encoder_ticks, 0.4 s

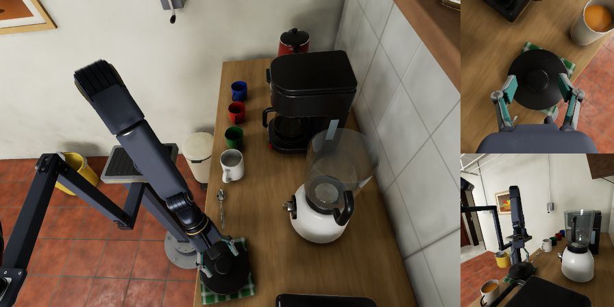R joints 52 21 2 128 26 -1 -27, 388 -339 86, 33 -41 -85, -77 -64 0, 76. Camera 511 -492 796, -13 58 -80, 99 5 -13
2641,2289,2066,3506,2345,2034,1745,76

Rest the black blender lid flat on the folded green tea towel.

2370,2139,1777,3511,2230,2192,1873,76
